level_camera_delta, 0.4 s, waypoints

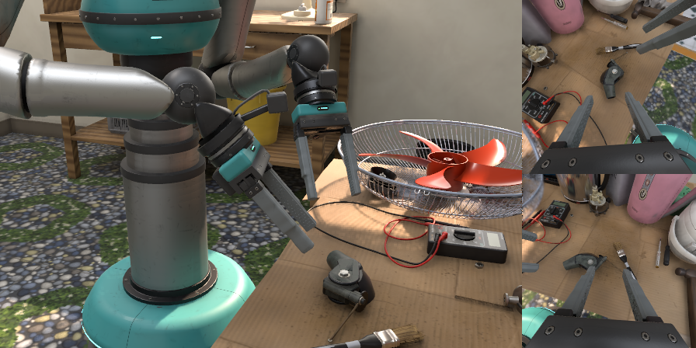R 58 332 649, 65 76 -10, -14 -1 -99, 52. L 113 336 799, 15 80 -58, -97 0 -25, 60. Camera 460, 0 36 93, 100 0 0

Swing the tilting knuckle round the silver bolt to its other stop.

done
